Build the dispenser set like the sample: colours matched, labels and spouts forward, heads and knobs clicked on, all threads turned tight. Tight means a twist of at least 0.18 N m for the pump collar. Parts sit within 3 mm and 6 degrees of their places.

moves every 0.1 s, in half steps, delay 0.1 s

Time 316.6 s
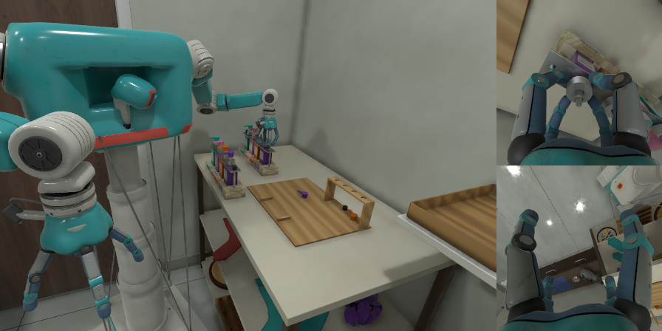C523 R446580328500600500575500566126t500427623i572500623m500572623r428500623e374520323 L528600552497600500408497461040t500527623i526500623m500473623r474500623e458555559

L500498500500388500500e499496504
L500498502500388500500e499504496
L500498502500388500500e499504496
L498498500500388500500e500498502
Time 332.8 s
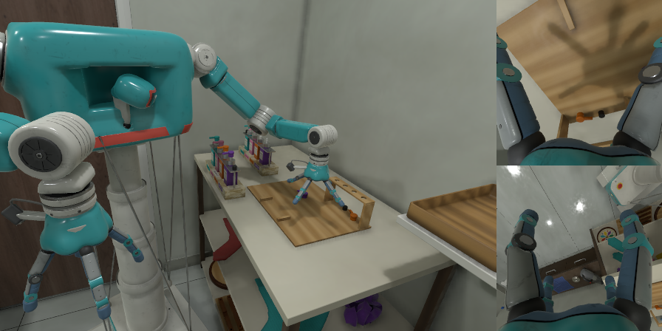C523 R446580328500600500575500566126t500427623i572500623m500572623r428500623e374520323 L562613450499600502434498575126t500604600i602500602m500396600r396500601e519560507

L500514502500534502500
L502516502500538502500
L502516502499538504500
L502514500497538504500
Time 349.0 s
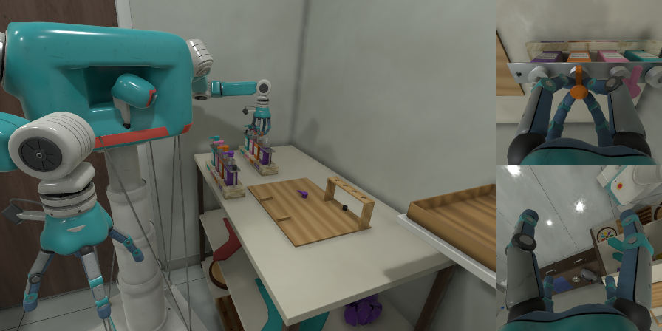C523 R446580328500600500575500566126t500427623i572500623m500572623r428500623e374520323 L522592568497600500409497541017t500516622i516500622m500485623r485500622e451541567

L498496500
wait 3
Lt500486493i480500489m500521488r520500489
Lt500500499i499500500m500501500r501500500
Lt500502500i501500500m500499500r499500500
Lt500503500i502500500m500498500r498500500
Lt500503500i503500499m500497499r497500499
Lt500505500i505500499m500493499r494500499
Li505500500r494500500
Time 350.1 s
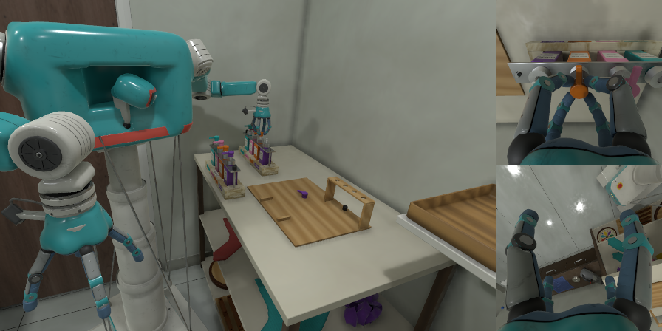C523 R446580328500600500575500566126t500427623i572500623m500572623r428500623e374520323 L521591568497600500409498541025t500520623i519500623m500481623r481500623e450540567

Lm500495500
hold
L500496502
L500486502
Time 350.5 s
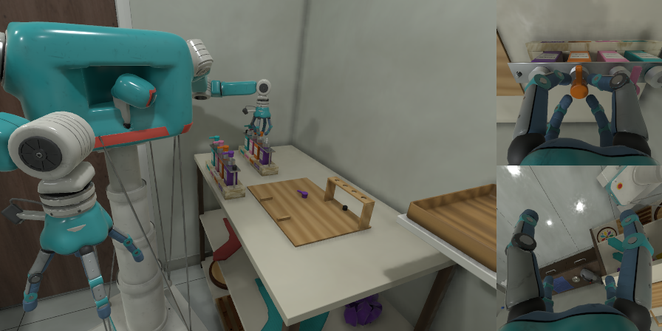C523 R446580328500600500575500566126t500427623i572500623m500572623r428500623e374520323 L521591568497600500409498541034t500524623i523500623m500476623r476500623e451540567

L500474498500502500500t500501500i501500500
L507464485504508503500
L516458466507518507500
L534470437510534512500
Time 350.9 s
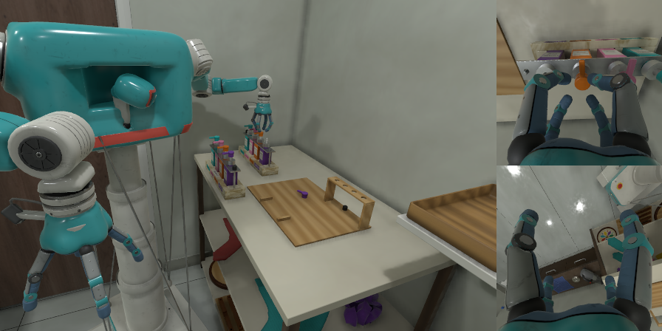C523 R446580328500600500575500566126t500427623i572500623m500572623r428500623e374520323 L523584564495600503412494547035t500524623i524500623m500476623r476500623e454537569

L549488409515548517500
L555500398519556520500
L556502394519556520500e635464486
L556504392519558518500e647438474
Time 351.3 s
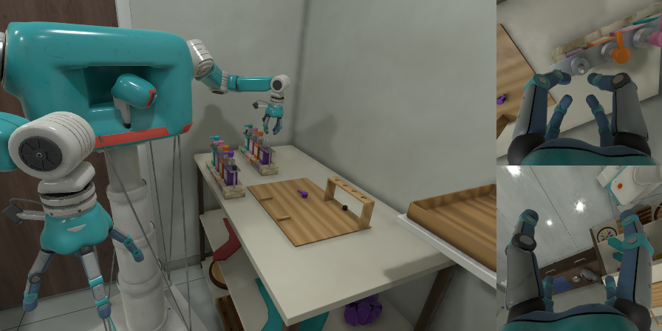C523 R446580328500600500575500566126t500427623i572500623m500572623r428500623e373520323 L535583544485597520439475575035t500524623i524500623m500476623r476500623e479531568

L552504394521558516500e646430457
L547504401523552510500e637430440
L543504410521548508500e616448430
L539502420519544506500e595478426
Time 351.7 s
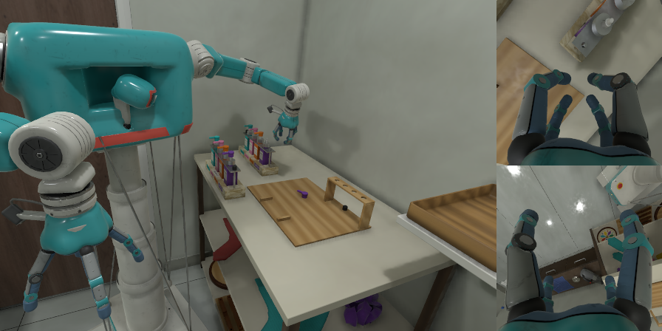C523 R446580328500600500576500566126t500427623i572500623m500572623r428500623e373520323 L546584522489590542476456587035t500524623i524500623m500476623r476500623e509517555

L538502428520542504500e571510432
L535502429518540501500e557538431
L539502422518544499500
L545504411523550496500
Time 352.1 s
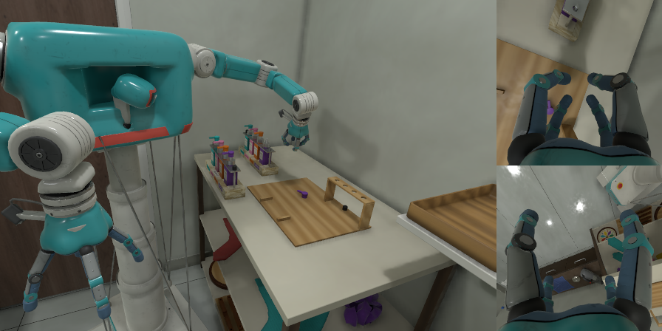C523 R446580328500600500575500566126t500427623i572500623m500572623r428500623e373520323 L555585507504582557505443582035t500524623i524500623m500476623r476500623e523523540

L549504401526554492500e552536402
L550504393526558491500e554508396
L550502395525558488500e547492397
L549502399523558486500e533500408
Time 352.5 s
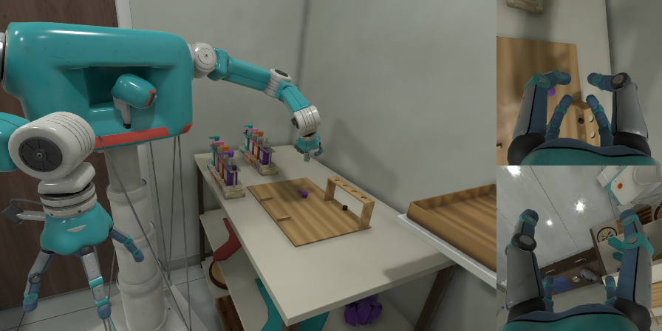C523 R446580328500600500576500566126t500427623i572500623m500572623r428500623e373520323 L568586484534568564532427561035t500524623i524500623m500476623r476500623e534527517

L550504401522558482500e519516418
L551506399520558479500e511520427
L545516411518552481500
L535536431513542486500
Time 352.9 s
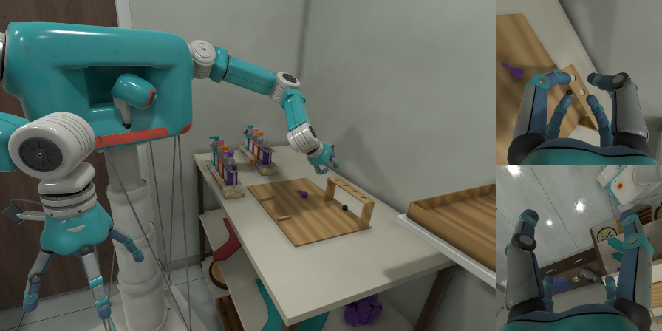C523 R446580328500600500575500566126t500427623i572500623m500572623r428500623e374520323 L580588462568552552541414531035t500524623i524500623m500476623r476500623e537531501

L522566457508528491500
L510596479503512494500
L503608496
L504602503
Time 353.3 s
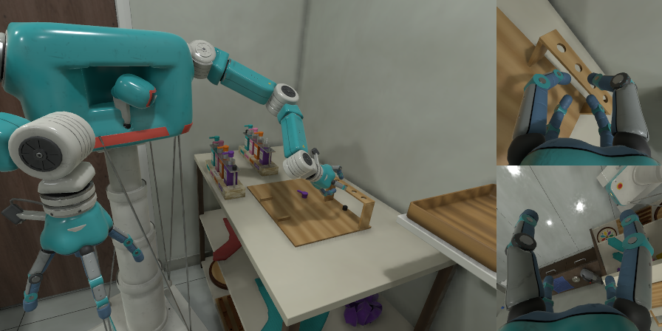C523 R446580328500600500575500566126t500427623i572500623m500572623r428500623e374520323 L584607456576546545541411522035t500524623i524500623m500476623r476500623e533542492

L505578505
L505546507
L505520507
hold
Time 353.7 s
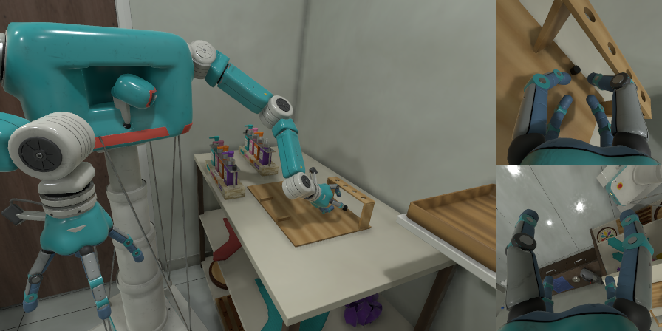C523 R446580328500600500575500566126t500427623i572500623m500572623r428500623e374520323 L585619457576546545541411522035t500524623i524500623m500476623r476500623e530549488

hold
hold
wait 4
Lt500497500i497500500m500509501r502500500
Lm500518492
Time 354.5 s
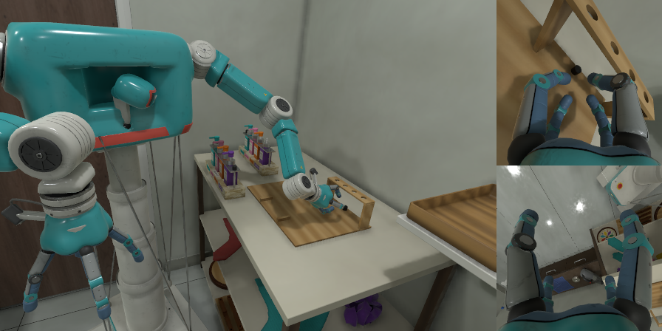C523 R446580328500600500575500566126t500427623i572500623m500572623r428500623e374520323 L585619457576546545541411522034t500524623i524500623m500477623r476500623e530549488

Lm500519491
Lm500518490
Lm500516488
Lm500515487
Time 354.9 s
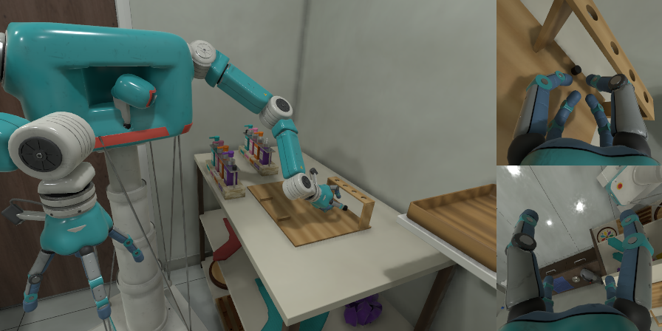C523 R446580328500600500575500566126t500427623i572500623m500572623r428500623e374520323 L585619457576546545541411522010t500522623i521500623m500498613r478500623e530549488

Lm500514486
Lm500513485
Lm500511484
Lm500508486
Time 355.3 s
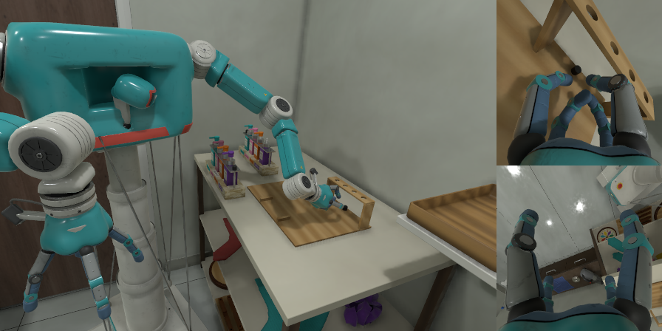C523 R446580328500600500575500566126t500427623i572500623m500572623r428500623e374520323 L585619457576546545541411522000t500522623i521500623m500514596r478500623e530549488

Lm500504489
Lm500502491
Lm500500492
Lm500500493
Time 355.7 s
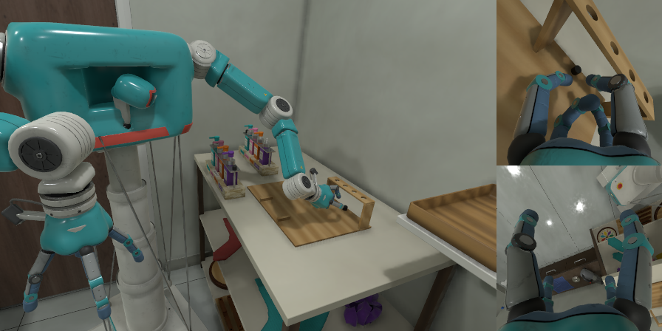C523 R446580328500600500575500566126t500427623i572500623m500572623r428500623e374520323 L585619457576546545541411522000t500521623i521500623m500518584r478500623e530549488

hold
Lt500500501
hold
L500498502
L503500505
L507506507
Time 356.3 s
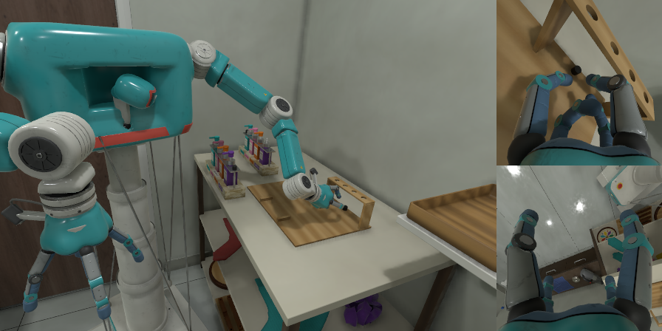C523 R446580328500600500575500566126t500427623i572500623m500572623r428500623e374520323 L586619457576546545541411522000t500522624i521500623m500518579r478500623e530549488

L514514513
L521520516
L525524519
L525524519
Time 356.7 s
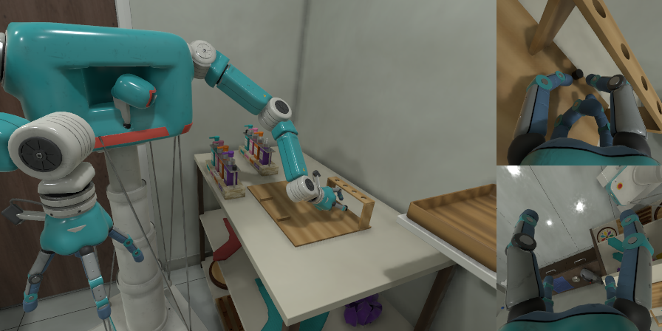C523 R446580328500600500575500566126t500427623i572500623m500572623r428500623e374520323 L590624460576546545541411522000t500522624i521500623m500518579r478500623e528551487

L525520519
L525516517
L524508515500502500500
L520502514
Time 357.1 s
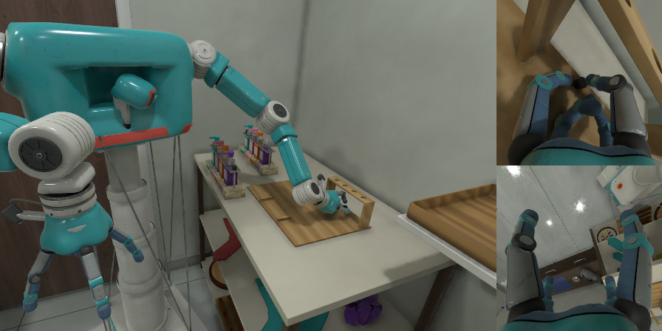C523 R446580328500600500575500566126t500427623i572500623m500572623r428500623e373520323 L596628464577546545541411522000t500522624i521500623m500518579r478500623e527553485

L514498511
L507498505
hold
hold
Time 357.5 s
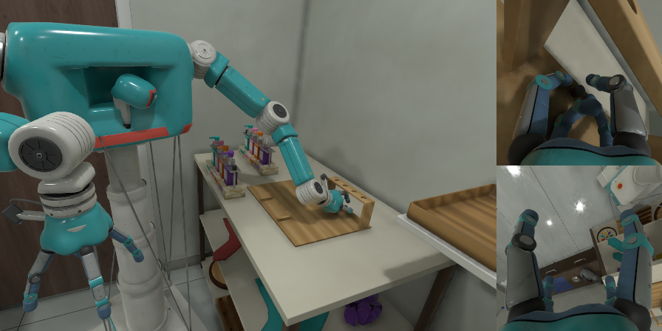C523 R446580328500600500575500566126t500427623i572500623m500572623r428500623e374520323 L598628465577546544541411522000t500522624i521500623m500518579r478500623e527553485

Li493500501r507500501
L500496502i492500501r509500501
Lr508500500
hold
Li498500499
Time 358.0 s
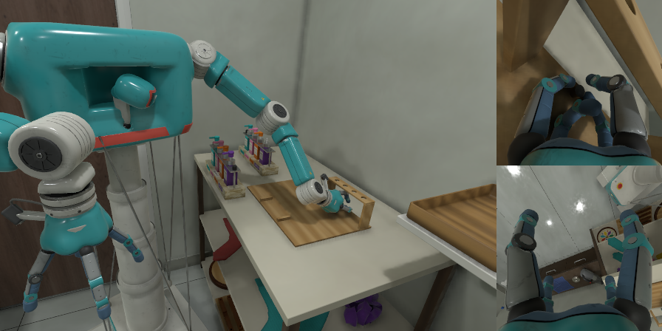C523 R446580328500600500575500566126t500427623i572500623m500572623r428500623e374520323 L598628465577546544541411522000t500522624i515500624m500518579r485500624e527553485

Li498500499r503500499
Li496500498r504500499
Li496500498r505500498
Li495500497r506500498
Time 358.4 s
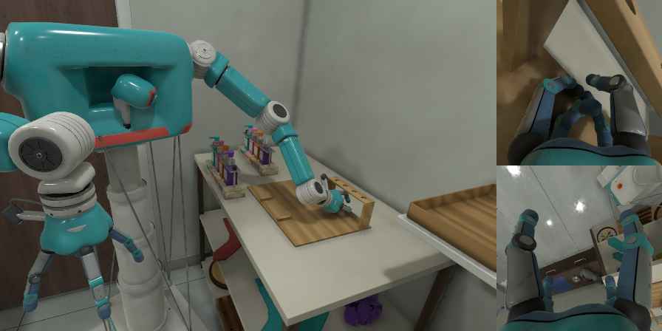C523 R446580328500600500575500566126t500427623i572500623m500572623r428500623e374520323 L598628465577546544541411522000t500522624i514500624m500518579r486500624e527553485

Li494500497r507500497
Li494500497
hold
hold
L494498499
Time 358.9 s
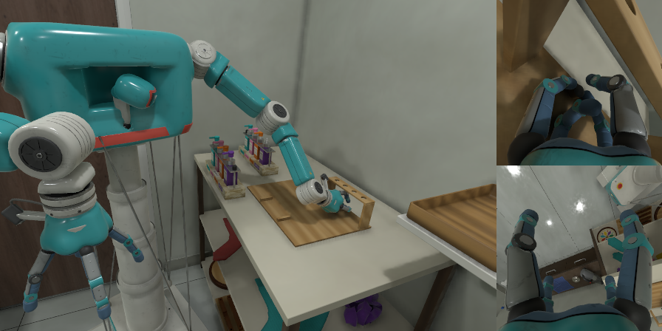C523 R446580328500600500575500566126t500427623i572500623m500572623r428500623e374520323 L598628465577546544541411522000t500522624i514500623m500518579r486500624e527553485

L486496499
L474496497
L462496495
L456496494
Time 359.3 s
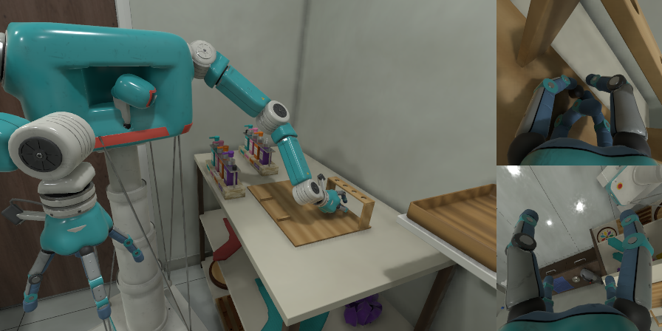C523 R446580328500600500575500566126t500427623i572500623m500572623r428500623e374520323 L593628464577546544541411522000t500522624i514500623m500518579r486500624e527553487

L452496493
L450498493
L448498495
L452498493
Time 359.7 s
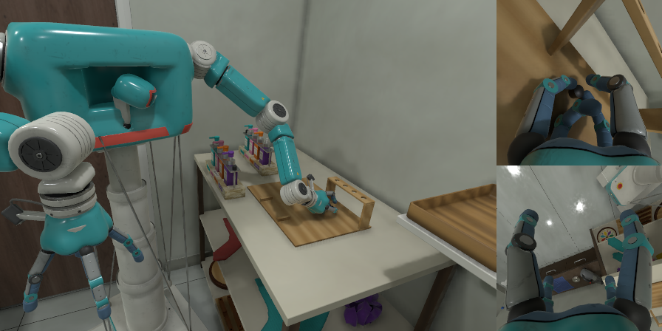C523 R446580328500600500575500566126t500427623i572500623m500572623r428500623e374520323 L582628462577547544541411522000t500522624i514500623m500518579r486500624e527554490

L460498495
L466498496
L474498497
L484500499
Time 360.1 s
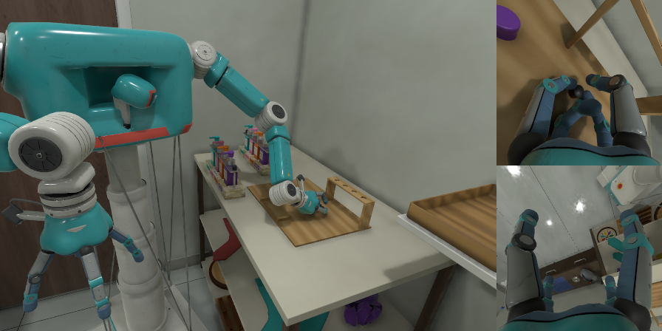C523 R446580328500600500575500566126t500427623i572500623m500572623r428500623e374520323 L575628461577546544541411522000t500522624i514500623m500518579r486500624e526555491

L490500500
L494498499
hold
hold
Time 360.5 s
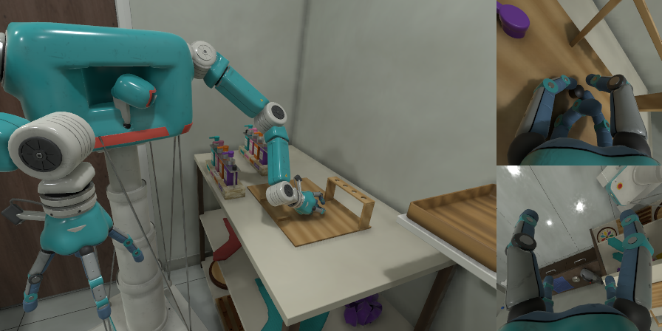C523 R446580328500600500575500566126t500427623i572500623m500572623r428500623e374520323 L574628461577546544541411522000t500522624i514500623m500518579r486500624e525555491

hold
Li510500500r490500500
Li509500499r491500499
Li509500499r491500499
Li508500500r492500500
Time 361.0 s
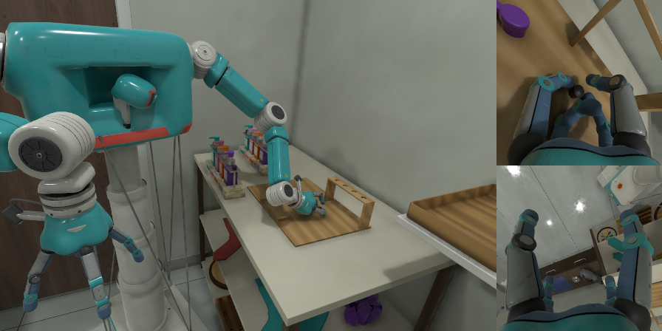C523 R446580328500600500575500566126t500427623i572500623m500572623r428500623e374520323 L574628461577546544541411522000t500522624i521500622m500518579r479500623e525555491

Li503500501r497500501
Li501500501
hold
Lr501500500
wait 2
L500488502498498502500
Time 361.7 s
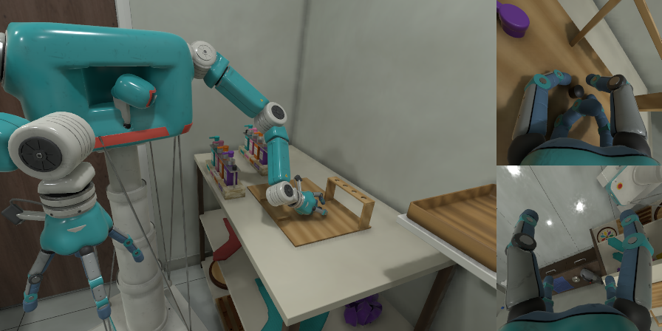C523 R446580328500600500575500566126t500427623i572500623m500572623r428500623e374520323 L574628461577546544541411522000t500522624i524500623m500518579r476500624e525555491

L500476502497494504500
L502468500492484511500
L502466498484470519500
L504472499477458526500
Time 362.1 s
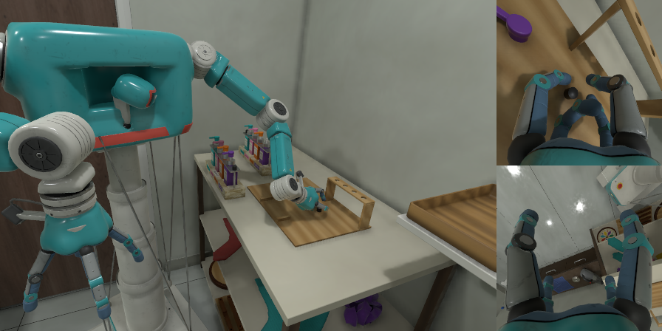C523 R446580328500600500575500566126t500427623i572500623m500572623r428500623e374520323 L574623461566556550544417534000t500522624i524500623m500518579r476500624e528551493

L504478501472450530500
L504482503468448529500
L504482503465448526500
L504484503463448522500
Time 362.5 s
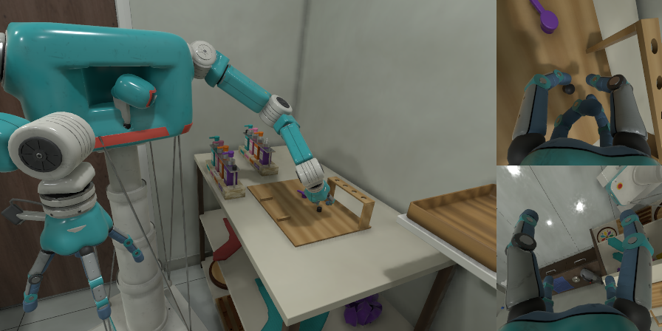C523 R446580328500600500575500566126t500427623i572500623m500572623r428500623e374520323 L574620461531579553540439568000t500522624i524500623m500518579r476500624e530548494

L503484505462450518500
L503484505461450513500
L503482505460448509500
L503484507457448504500
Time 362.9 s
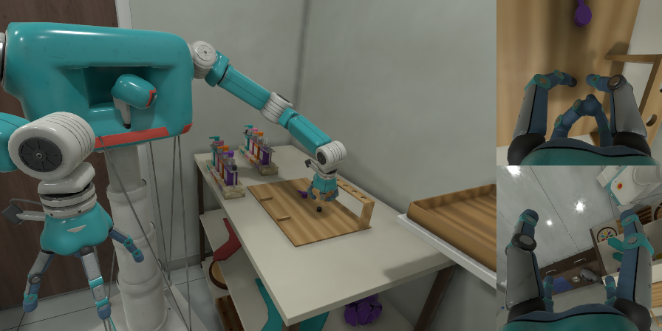C523 R446580328500600500575500566126t500427623i572500623m500572623r428500623e374520323 L574618461505594534512466593000t500522624i524500623m500518579r476500624e531547500

L503484507457448500500
L501496506464454499500
L499506504470464499500
L500514502482480499500
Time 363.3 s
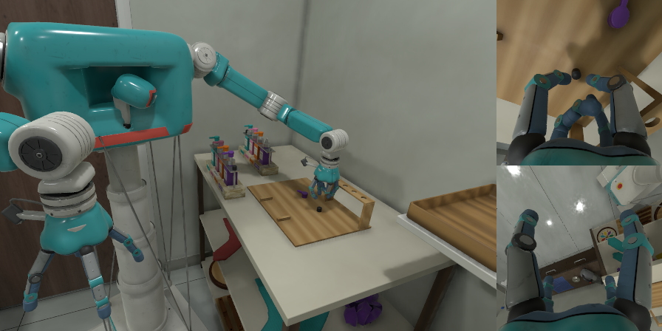C523 R446580328500600500575500566126t500427623i572500623m500572623r428500623e374520323 L574618462499600506478494597000t500522624i524500623m500518579r476500624e527548511

L500516502492492499500
L498512502498498500500
hold
L500498502500500500500
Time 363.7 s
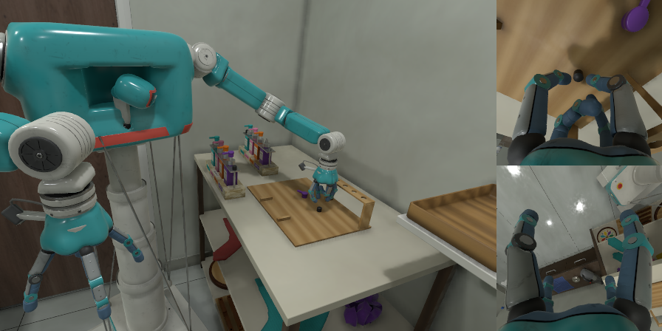C523 R446580328500600500575500566126t500427623i572500623m500572623r428500623e374520323 L574621462499600503474497597000t500522624i524500623m500518579r476500624e526549512

L500496502
Li498500500m500490522r502500499
Lm500466541r502500500
L498498500
Lm500470524
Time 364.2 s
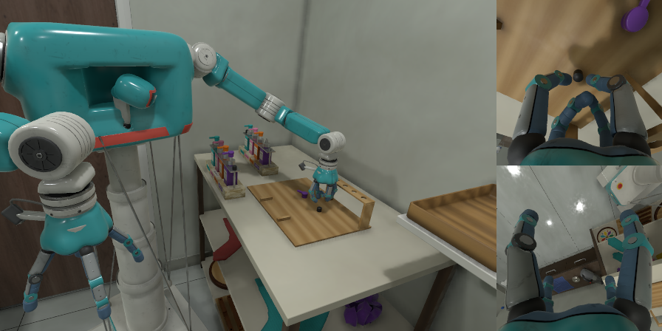C523 R446580328500600500575500566126t500427623i572500623m500572623r428500623e374520323 L574620462499600503474497597011t500522624i522500623m500498613r478500623e526549512

L498500500m500481511
L498508502
L498518502m500494503
L498530502
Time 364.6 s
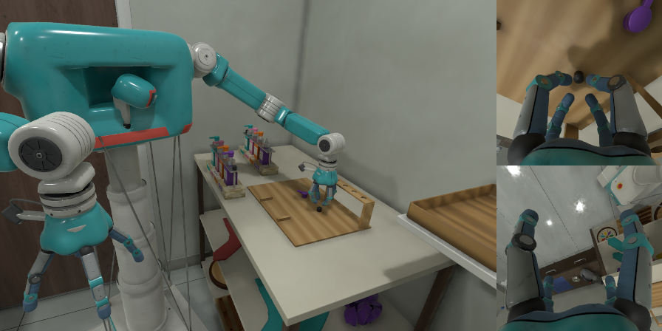C523 R446580328500600500575500566126t500427623i572500623m500572623r428500623e374520323 L574623462499600503475497597029t500522624i522500623m500479623r478500623e526550511

L498534502
L498528502
L500516502500498498500
hold
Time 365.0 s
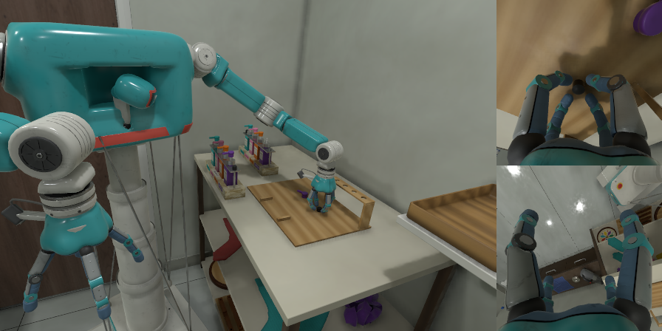C523 R446580328500600500575500566126t500427623i572500623m500572623r428500623e374520323 L573629462499600503474497597030t500522624i522500623m500478623r478500623e525553509

L498500502500500500500
hold
hold
L500496500t500495500i497500501m500504500r505500500
Lt500494500i496500501m500505500r506500500
